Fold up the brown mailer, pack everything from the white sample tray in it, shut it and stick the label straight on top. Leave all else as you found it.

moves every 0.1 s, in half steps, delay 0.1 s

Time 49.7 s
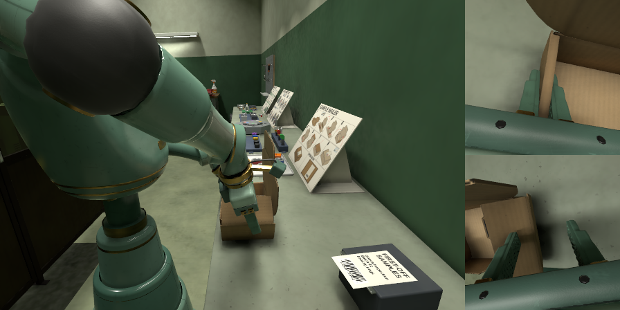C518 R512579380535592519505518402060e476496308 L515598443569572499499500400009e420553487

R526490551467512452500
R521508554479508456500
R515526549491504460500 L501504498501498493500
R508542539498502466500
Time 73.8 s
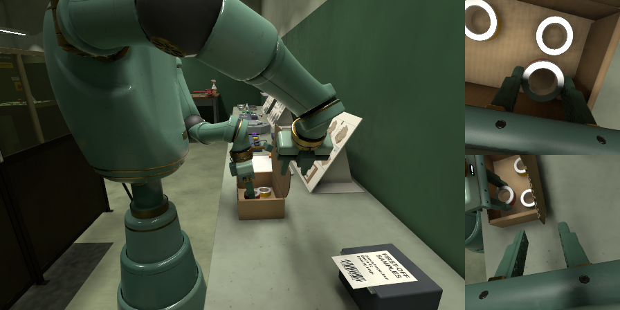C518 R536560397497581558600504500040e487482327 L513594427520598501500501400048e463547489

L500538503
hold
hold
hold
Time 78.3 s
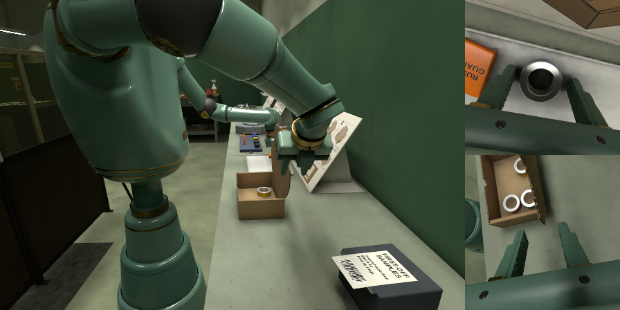C518 R536559398497581559600504500040e487482327 L554601531520598500500500400048e471536539

hold
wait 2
L499464489
L494430472
L473428454
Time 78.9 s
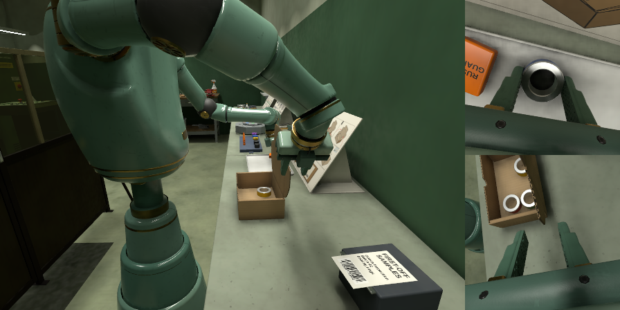C518 R536560398497581558600504500040e487482327 L554599530520598500500500400048e471536539

L446444436500500500500
L424458421
L415468414
L411476406
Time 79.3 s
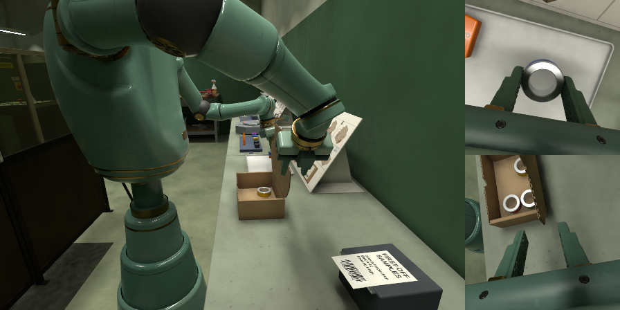C518 R536560398497581559600504500040e487482327 L544586517521598500500500400048e464538541

L413480403e458530470
L420486398e467532454
L428492391e475532440
L444496383
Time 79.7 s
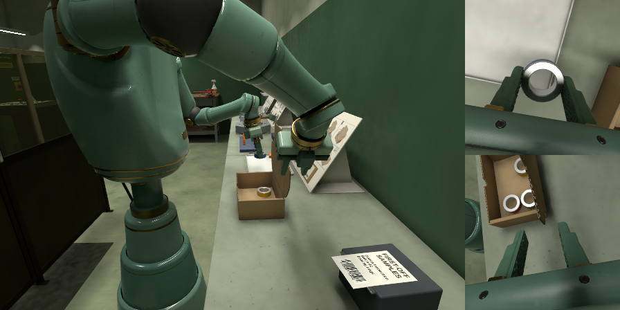C518 R536560398497581559600504500040e487482327 L526582497521598500500500400048e455545535

L457498376
L465500372
L469500377
L475500392
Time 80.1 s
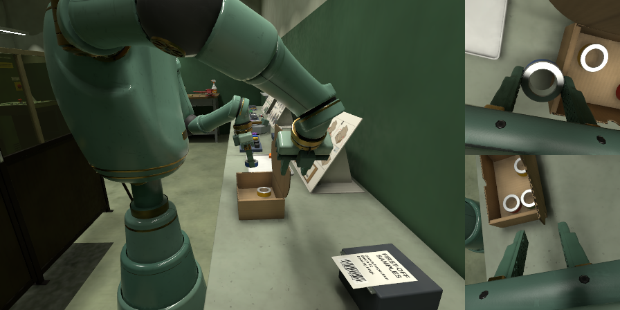C518 R536560398497581558600504500040e487482327 L516582471520598500500500400048e453550517

L480510414
L489550451e514498495
L495586484e517496533
L499588504
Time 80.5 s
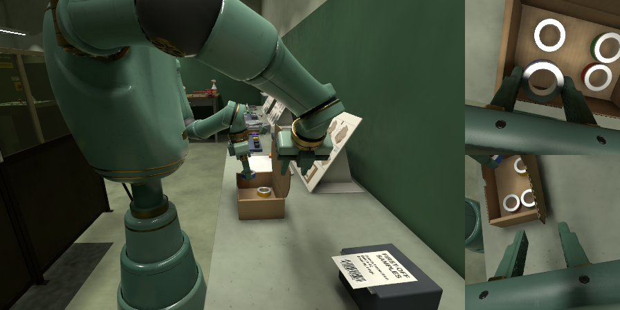C518 R536560397497581559600504500040e487482327 L512589452520598501501501400048e456551507

L498570506
L498536503
L500512503
L500500503
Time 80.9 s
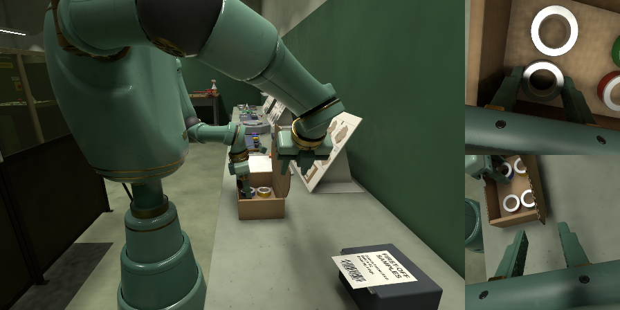C518 R536559397497581559600504500040e487482327 L512601452521598500500500400048e456550510

hold
hold
hold
L499500502500500500510
L500500500500500500509
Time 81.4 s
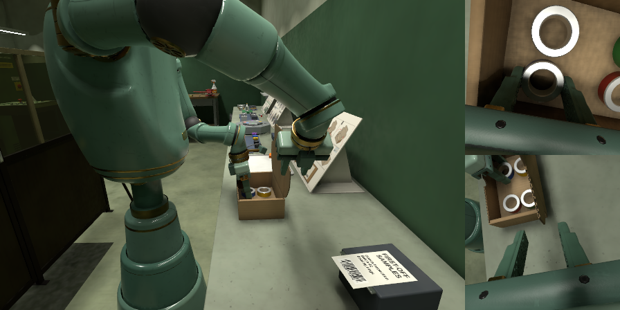C518 R536560397497581559600504500040e487482327 L512601452520598500500500400048e456550510

hold
hold
L499486502
L499460502
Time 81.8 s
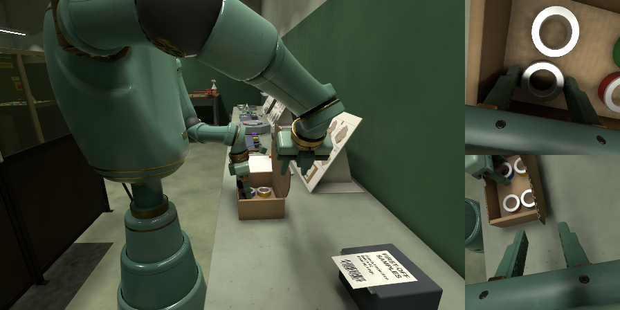C518 R536560398497581559600504500040e487482327 L512601452520598500500500400057e456550510

L498432499
L498410499e494502472
L505418519502514501508
L517452553505540504500
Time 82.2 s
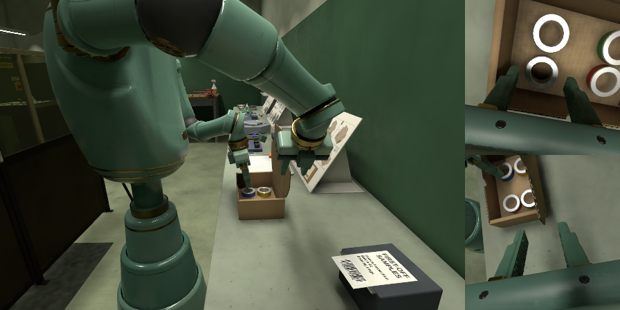C518 R536559398497581559600504500040e487482327 L512588452521598499500499400057e455551507

L528482588506556505510
L534492613508558506500
L540494622506554505503
L541498623506556505500
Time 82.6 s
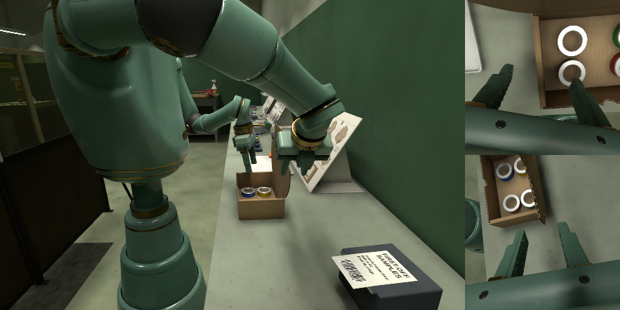C518 R536560398497581559600504500040e487482327 L517581469517598496466503406073e459548521

L543500621506558505500
L545500621506560505500
L547502619506560505500e512458563
L548504621506562505500e512462547
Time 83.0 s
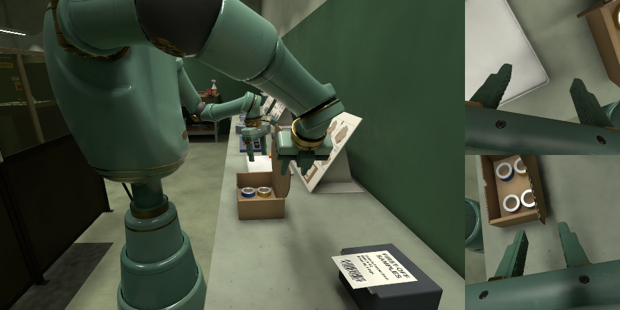C518 R536559398497581559600504500040e487482327 L527582498511599494425505434076e463536545

L548506618506562505500e516466535
L551508618506562505500e523468526
L552510616508560503500e529472515
L555512618508560503500
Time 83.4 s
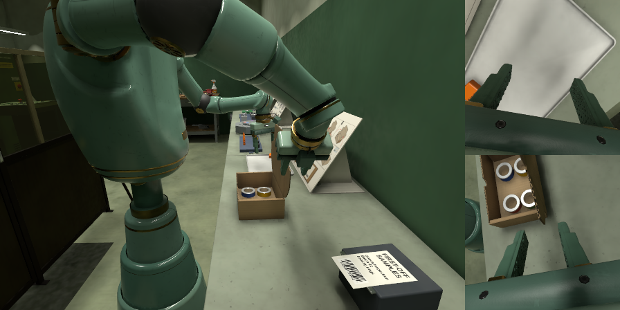C518 R536560398497581559600504500040e487482327 L538583524505600495404503474076e468529551

L556514617508562503500
L559518614508562503500
L544514587508548503500
L519506540504524501500
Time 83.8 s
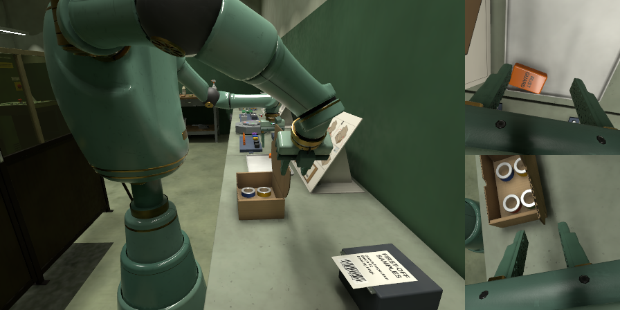C518 R536560398497581558600504500040e487482327 L550587548500600498402500518076e479522549

hold
hold
L500500497503500500500
hold
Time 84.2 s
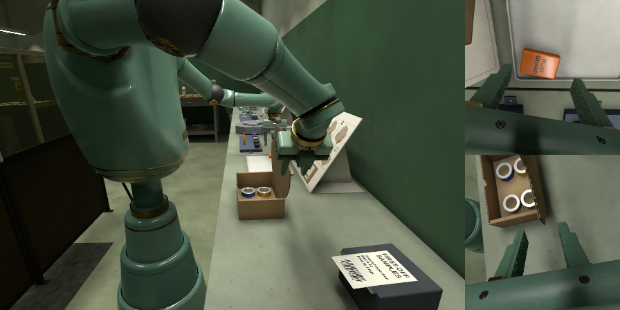C518 R536559398497581559600504500040e487482327 L552587551500600499403500524076e480522549

hold
L502530501
L503560500
L501562498
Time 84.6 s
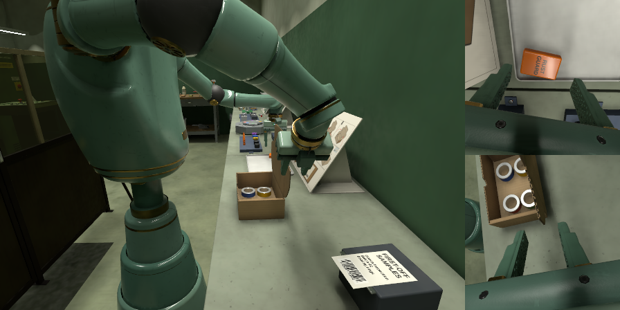C518 R536559398497581559600504500040e487482327 L552590551499600500403500524076e481522547

L501544498
L500524500
hold
hold
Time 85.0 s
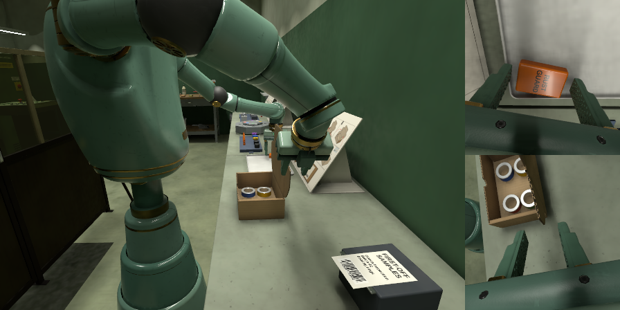C518 R536560398497581558600504500040e487482327 L552600551499600500403499524076e484524543

L500500500501500498472
hold
L497500500500500500500
hold
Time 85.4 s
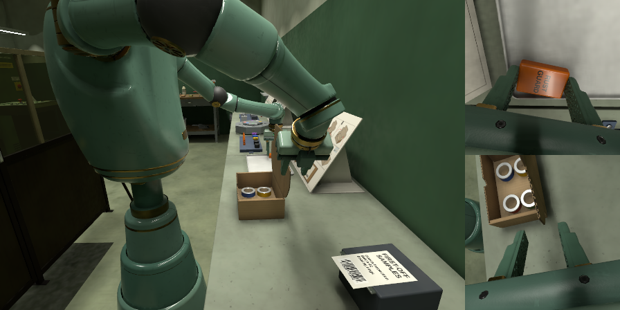C518 R536559398497581559600504500040e487482327 L552600551500600500403500524059e483524543

hold
hold
L499464489
L496432472500498500500
L478430447500494500500
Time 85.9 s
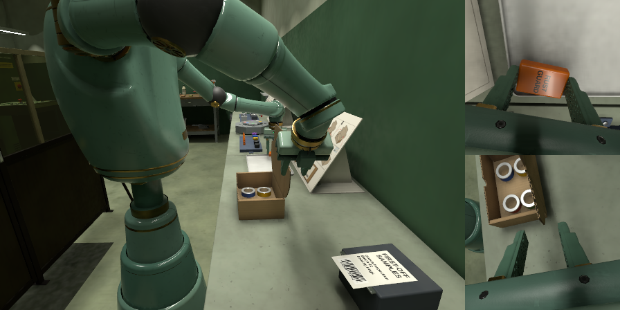C518 R537560398497581559600504500040e487482327 L552593548500600500403500523059e481524546

L458450427499490502500
L441462406499490502500
L429470395499492502500
L426476390498492503500
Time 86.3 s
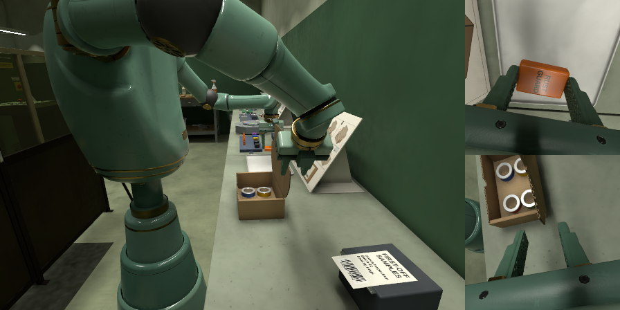C518 R536560398497581559600504500040e487482327 L543585533501600501401501517059e473527550

L424482386498492503500
L429486382499492502500
L436488377499492502500e499524472
L448490374499490502500e513528454
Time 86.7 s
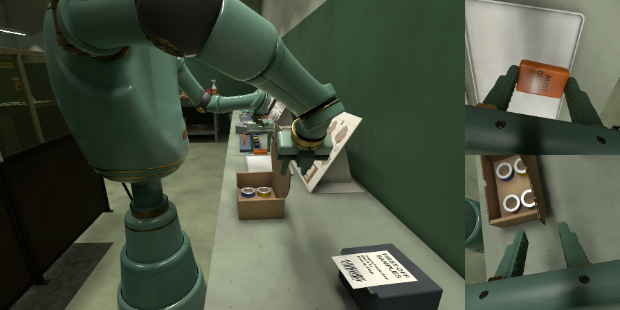C518 R536559398497581559600504500040e487482327 L528581509501600500401501511059e467530550

L459494370499490502500e525528438
L474496366499492502500e534526423
L484498364499494502500e538524411
L490500366e537518403
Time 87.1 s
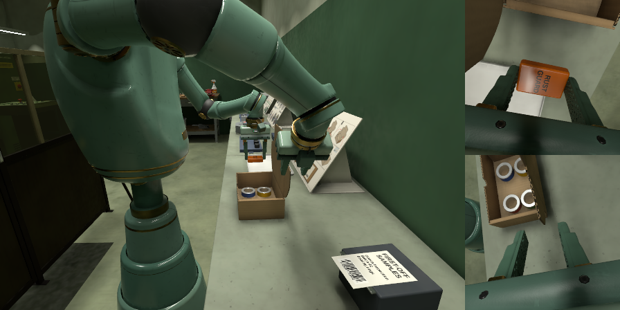C518 R536560398497581558600504500040e487482327 L520580477499600500400499504059e474537532

L491502367498496499500e531514398
L493502371498494499500e527508397
L495510382498494499500e517504402
L497548402
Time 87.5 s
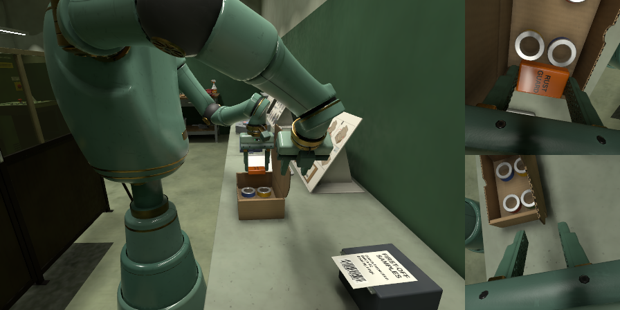C518 R536560397497581558600504500040e487482327 L519581450499600500400499500059e480539510

L498586428
L498590460
L500570487
L500540503
